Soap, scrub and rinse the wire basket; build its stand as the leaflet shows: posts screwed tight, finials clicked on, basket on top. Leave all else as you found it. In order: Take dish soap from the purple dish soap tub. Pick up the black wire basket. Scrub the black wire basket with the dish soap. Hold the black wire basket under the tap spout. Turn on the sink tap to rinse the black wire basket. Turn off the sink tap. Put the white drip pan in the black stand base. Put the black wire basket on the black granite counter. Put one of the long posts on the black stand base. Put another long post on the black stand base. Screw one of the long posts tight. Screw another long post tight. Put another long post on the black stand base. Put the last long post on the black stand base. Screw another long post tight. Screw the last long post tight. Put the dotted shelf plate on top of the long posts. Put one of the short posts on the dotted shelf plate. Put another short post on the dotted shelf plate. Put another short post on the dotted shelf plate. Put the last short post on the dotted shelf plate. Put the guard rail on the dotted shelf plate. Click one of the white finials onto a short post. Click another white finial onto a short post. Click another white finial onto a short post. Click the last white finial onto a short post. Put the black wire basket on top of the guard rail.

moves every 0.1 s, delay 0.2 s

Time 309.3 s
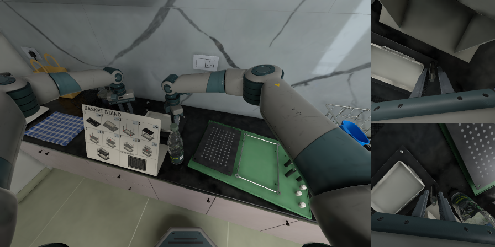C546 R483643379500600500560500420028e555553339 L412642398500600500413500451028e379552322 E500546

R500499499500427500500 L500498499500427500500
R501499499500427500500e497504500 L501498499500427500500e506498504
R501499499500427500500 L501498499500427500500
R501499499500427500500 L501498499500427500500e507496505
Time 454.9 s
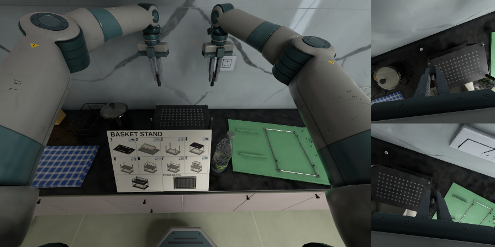C546 R535589412502600500599498517016e576535336 L463589413502600500598498482016e428524335 E500546

hold
hold
hold
hold
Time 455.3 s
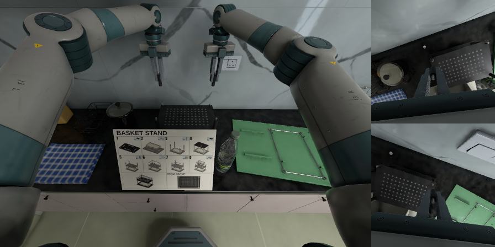C546 R534589412500600500599500517016e571535336 L462589413499600500598501482016e424524335 E500546

hold
hold
hold
hold
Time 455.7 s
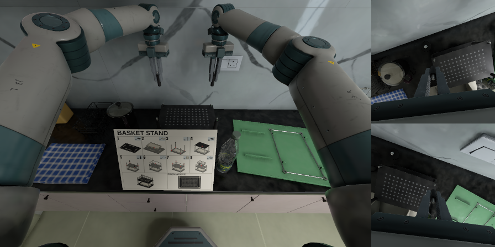C546 R534589412501600500599499517016e573535336 L462589413500600500598500482016e425524335 E500546

hold
hold
hold
R500512498 L499512498
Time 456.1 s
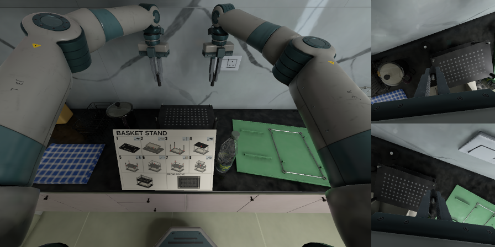C546 R533589412500600500599500517016e572535336 L462589413500600500598500482016e425524335 E500546

R501527498 L500527498
R502544498 L501544499
R501552499 L501553499
R501549499 L501549500e502529506
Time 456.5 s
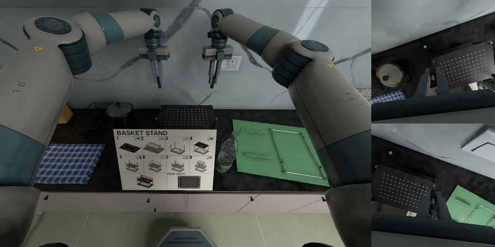C546 R534596412500600500599500517016e574539337 L462596413500600500598500482016e424528336 E500546

R501539499 L500540499e502524504
R500523498 L499523498e504513502
Le505509502
hold
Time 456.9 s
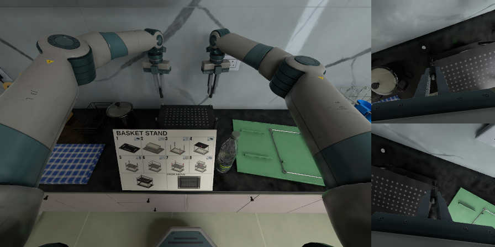C546 R534611412500600500599500517016e576547337 L462611413500600500598500482016e422535337 E500546

hold
hold
hold
R500499498
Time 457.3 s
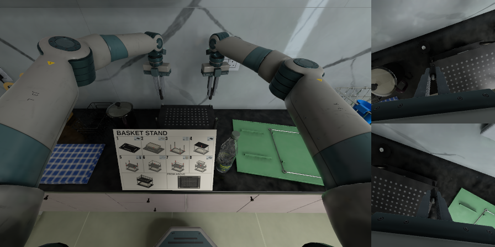C546 R534611412500600500599500517016e576548337 L462611413500600500598500482016e422535337 E500546

hold
R501498497
L500499498
hold
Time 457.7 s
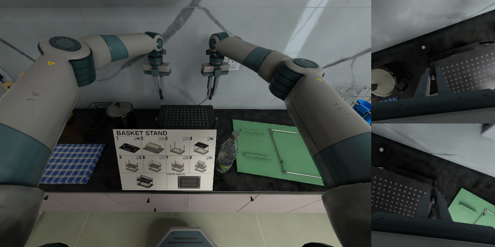C546 R534611412500600500599500517016e576548337 L462611413500600500598500482016e422535337 E500546

hold
R502507496 L500507495
R504514494 L500514493
R505519493 L500518493
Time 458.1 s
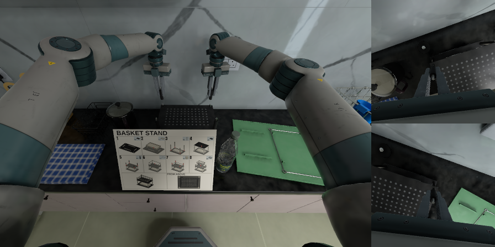C546 R534611412500600500599500517016e576548337 L462612413500600500598500482016e422535337 E500546

R504518494e502510500 L500516495
R502512496e498506501 L501510497
L500505497
hold
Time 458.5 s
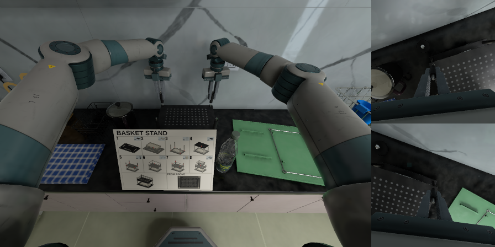C546 R535618411500600500599500517016e579551336 L462618412500600500598500482016e420538337 E500546

hold
hold
hold
R500500499 L501500499
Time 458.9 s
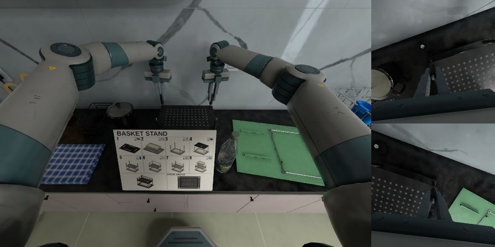C546 R535619411500600500599500517016e580552337 L462619411500600500598500482016e420538337 E500546

R499502499 L501501499
R499507499 L501506499
R499511498 L500510499
R500514498 L500514499
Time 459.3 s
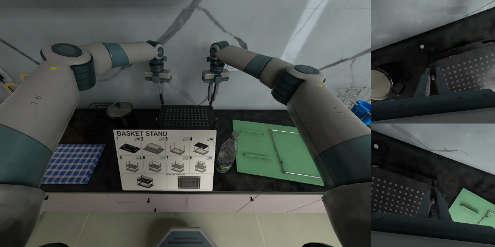C546 R535620411500600500599500517016e579552337 L462619412500600500598500482016e421539337 E500546

R500514498 L500514499
R500510499 L500510498
hold
R500501498 L500501498
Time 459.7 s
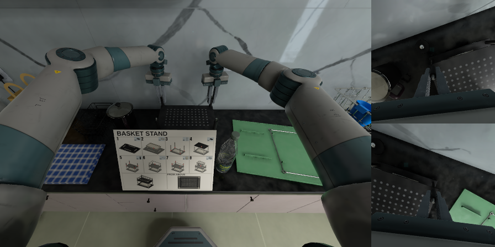C546 R535625411500600500599500517016e579555336 L462624412500600500598500482016e421542338 E500546

hold
hold
hold
hold
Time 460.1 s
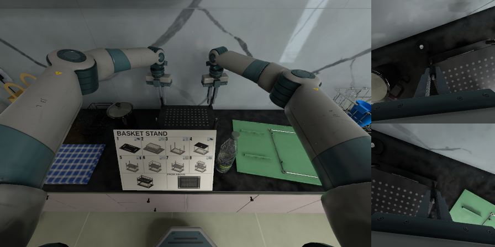C546 R535625411500600501599500517016e579555337 L463625412500600500598500482016e421542338 E500546

R500500498500500500518 L500499498500500500518
hold
hold
L500499498
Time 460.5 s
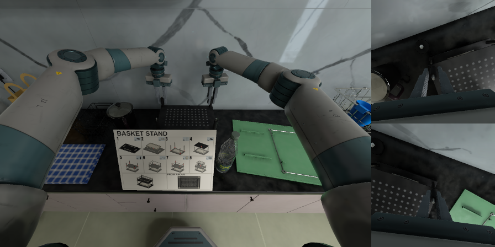C546 R535625411500600500599500517034e579556337 L463625412500600500598500482034e421542338 E500546

hold
hold
R500496498 L500496498
R500484498 L500484499
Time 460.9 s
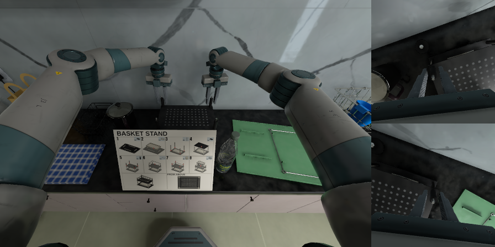C546 R535625411500600500599500517034e579555337 L463625412500600500598500482034e421542338 E500546

R500468498 L500468499500501500500
R500450498500496500500 L500449498501504500500e505476497
R500439498500491500500e489467501 L499438497501509500500e507471497
R502439497500485500500 L499434497500515500500e512471496
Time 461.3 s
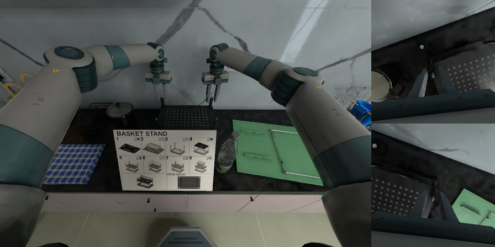C546 R535617411500600500598500518034e580551336 L463617412500600500598500481034e421538337 E500546

R505444495500481500500 L500437496500520500500
R512459492500478500500 L503445494500523500500
R519471488499476500500 L507454489500524500500
R527482484500476499500 L511466482500524500500
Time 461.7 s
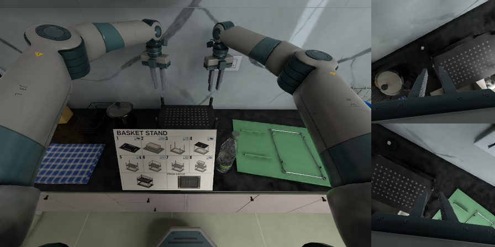C546 R537598410500600501593500536034e580540336 L463596411501600501592500462034e422527335 E500546

R532488482500476500500 L515474476500524500500
R535493480500476500500 L519485468500524501500e493487495
R536494479499476500500 L523492464500524500500e492489495
R536495479499476500500 L525499460500524500500e492492497
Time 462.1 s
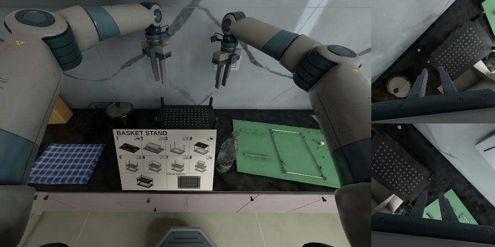C546 R546594405500600501580500560034e591539332 L467586405500600501578500438034e419521333 E500546

R535495480500476500500 L526501458499524500500e493495497
R535495480500476500500 L527503457499524500500e495497498
R534495481500477500500 L527503457499524500500
R529495483499480500500 L527503457500525500500
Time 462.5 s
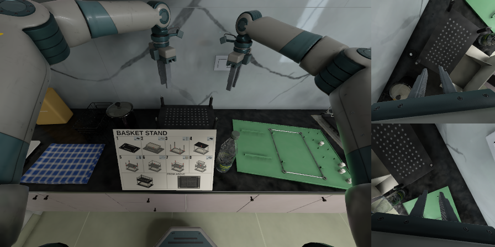C546 R558592399500600501560499580034e604539327 L476586392500600501558501419034e415517331 E500546

R523496486499484499500e517497489 L527502457500525499500
R514497490e508498495 L526503458500525499500
R506498494500495499500e502498499 L526503458499524500500
L526503457499524500500
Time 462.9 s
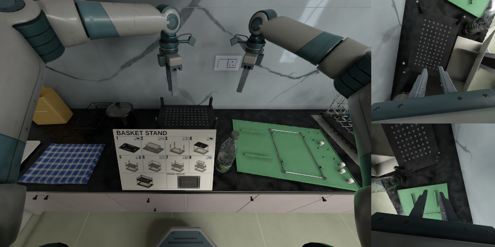C546 R566591394500600500543500590034e611538323 L485588379500600501533501406034e413516331 E500546

L527503457499524500500
L527503457499524500500e510500502
L527503457499524500500e513499502
L526503457500524500500e514499502
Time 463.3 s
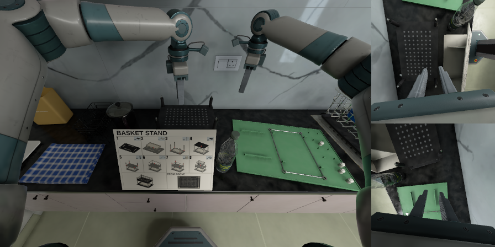C546 R567591394501600500542500591034e612538323 L494589365500600501506501400034e415516331 E500546

L526503457500524500500e515501503
L526503458500524499500e517502504
L526503459499524499500
L522503464499520500500
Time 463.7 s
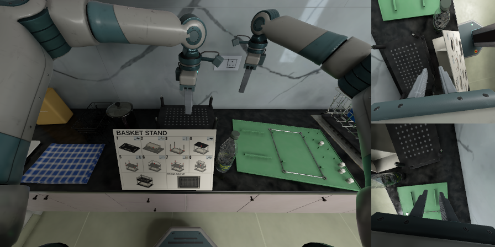C546 R567591394501600500542500591034e612538323 L503590351500600501479501402034e420515331 E500546

L517502471499516500500
L510500482500510500500
hold
hold
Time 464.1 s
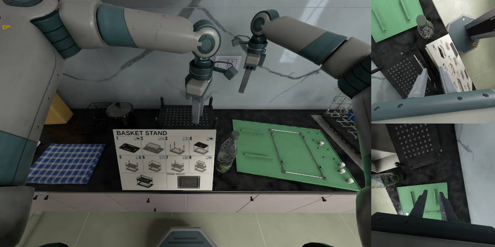C546 R567591394501600500542500591034e612538323 L509591342500600500460500409034e425515332 E500546

L499499498
hold
hold
hold
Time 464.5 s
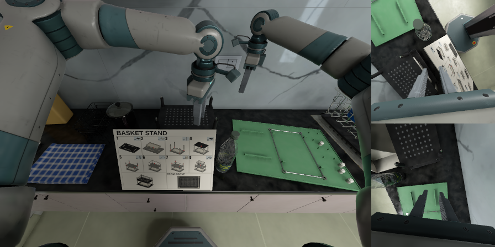C546 R567591394501600500542500591034e612538323 L510591341500600500458500409034e425515332 E500546

hold
R498499499 L498499500
hold
hold
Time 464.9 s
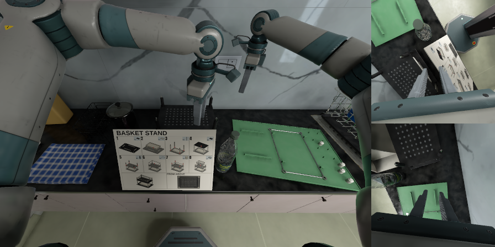C546 R567591394501600500542500591034e612538323 L510591341500600500458500409034e425515332 E500546

hold
R499498499
hold
hold
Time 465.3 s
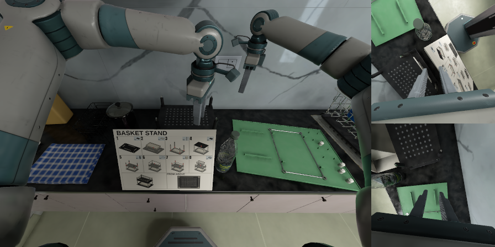C546 R567591394501600500542500591034e612539323 L509591341500600500458500409034e425515332 E500546

B500497500
B498490502
B496479505
B494468508
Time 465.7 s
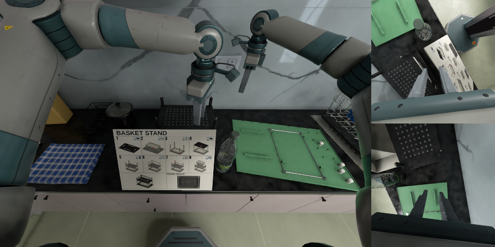C546 R567591394501600500542500591034e613538323 L510591341500600500458500409034e426515332 E500546

B493458510
B492449512
B491442513
B490437515
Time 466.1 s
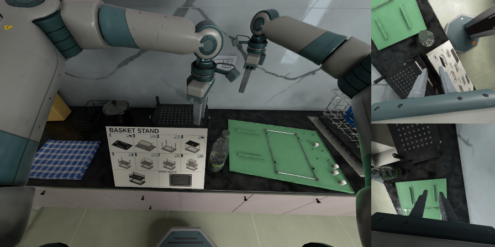C546 R567591394501600500542499591034e612538323 L510591341500600500458501409034e426515332 E500546

B489435515
B489434516
B489435515
B490438514
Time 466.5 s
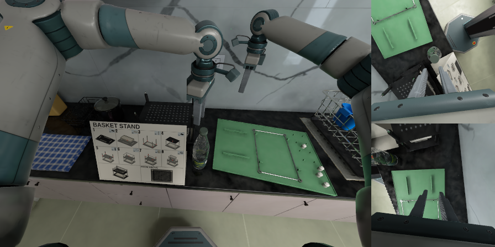C546 R567591394501600500542500591034e611538323 L509591341500600500458500409034e425515332 E500546

B491443513
B492451512
R496499499500500500500 B493460510
B495470507
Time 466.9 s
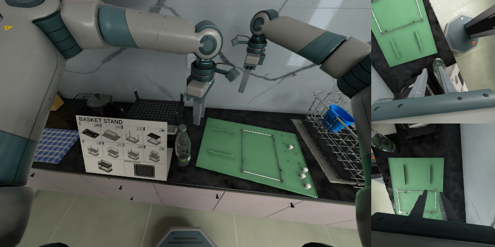C546 R566591394500600500542500591034e610538323 L509591341500600500458500409034e424515333 E500546

R496498498 B497480504
B498491502
B498493502
B495486503
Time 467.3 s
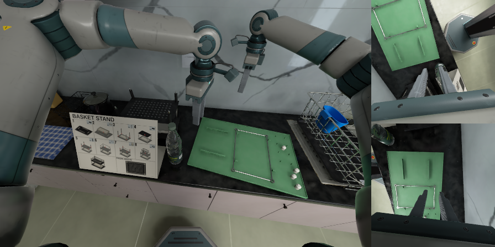C546 R566591394500600500542500591034e610538323 L508591341500600500458500409034e423515332 E500546

B492474506
B489462509
B486452511
B484445512
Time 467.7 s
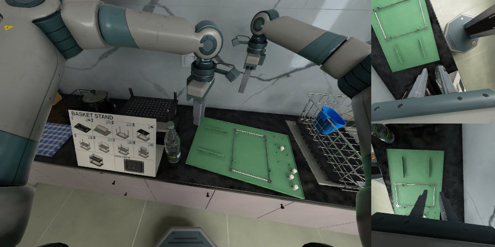C546 R567591394501600500542500591034e614538322 L510591341501600500458501409034e427515332 E500546

B482440514
B481436515
B481435516
B481435515
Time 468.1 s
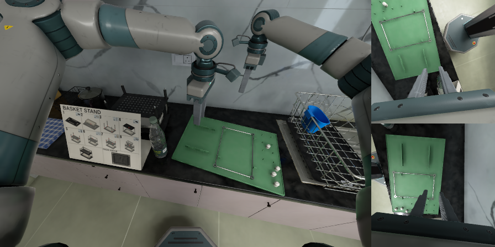C546 R567591394500600500542500591034e612539323 L509591341500600500458500409034e425515332 E500546

B482437514
B483442513
B485449512
B487457510
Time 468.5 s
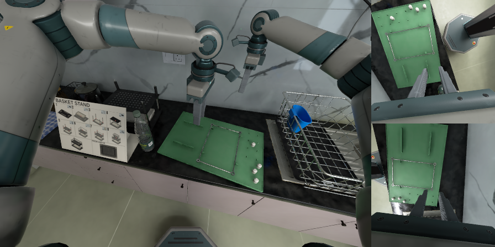C546 R567591394500600500542500591034e611539323 L509591341500600500458500409034e424515333 E500546

B490466508
B493477505
B496489503
hold
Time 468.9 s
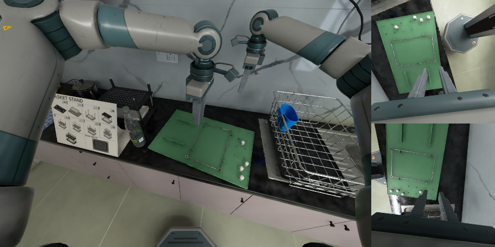C546 R566591394500600500542500591034e610539324 L509591341500600500458500409034e423515333 E500546

hold
hold
hold
hold
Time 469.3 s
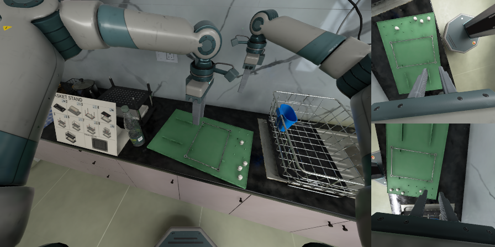C546 R566591394501600500542500591034e612539323 L509591341500600500458500409034e425515332 E500546

hold
hold
hold
R497514499 L497514499
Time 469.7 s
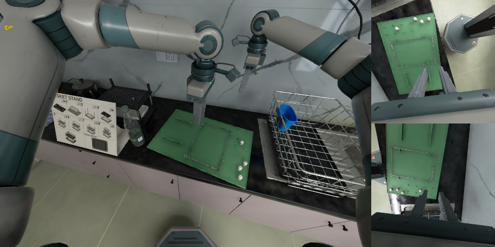C546 R567591394500600500542500591034e611539323 L509591341500600500458500409034e425515332 E500546

R498530499 L498531499
R499550499 L498550499
R498561500 L498561500e502536511
R497567500 L497567500e502540511
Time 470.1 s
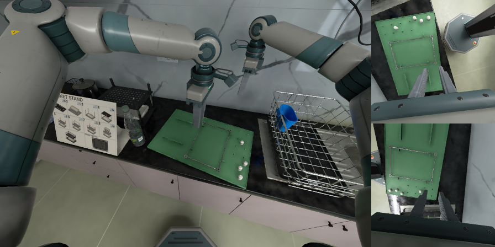C546 R567599394500600500542500591034e613543323 L509599341500600500458500409034e426520334 E500546

R496568500 L496569499e503541510
R496568500 L496569499e503543509
R496569500e493534503 L497569499e504545508
R496569500 L497569499e505546507
